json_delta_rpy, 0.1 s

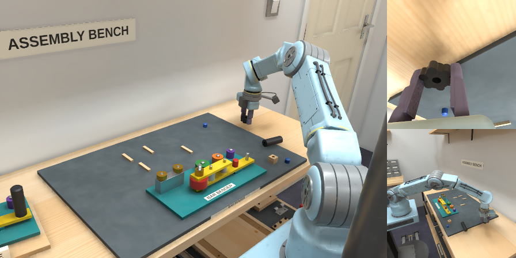R 597 -415 44, 1 0 -100, -93 38 0, 36. Base. Camera -161 614 622, 64 -63 -44, -68 -73 5

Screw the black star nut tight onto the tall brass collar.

{"arm": {"position": {"x": -6.3, "y": 15.8, "z": 13.9}, "rotation": {"roll": 0.0, "pitch": 0.0, "yaw": 1.3}, "grip": 0.36}}
